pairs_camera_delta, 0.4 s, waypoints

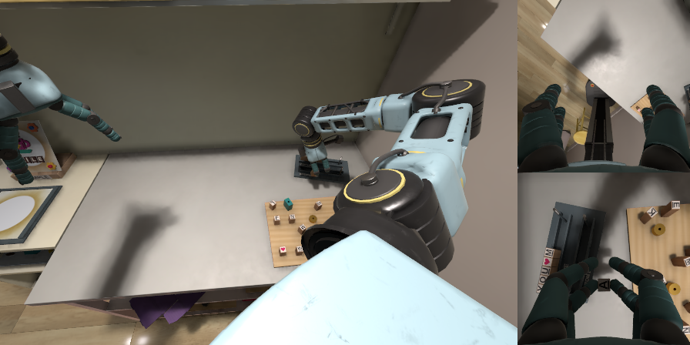R 228 -18 750, 40 59 70, 3 75 -66, 13, tips 19 -15 131, 19 15 131, -19 16 131, -19 -15 131. L -320 -40 344, 0 65 76, 68 -56 48, 112, tips 19 66 131, 19 -66 131, -19 -66 131, -19 66 131. Base. Camera 1459, 0 -65 -76

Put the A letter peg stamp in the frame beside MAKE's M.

R: position x=+59 y=-69 z=+57 rotation rx=-0.4 ry=+16.1 rz=-0.4 thumb thumb_x=+0 thumb_y=+0 thumb_z=+0 index index_x=+0 index_y=-1 index_z=+0 middle middle_x=+0 middle_y=-4 middle_z=-1 ring ring_x=+0 ring_y=+4 ring_z=-1 | L: position x=+0 y=+0 z=+0 | base forward=+0 left=+0 turn_left=+0.0
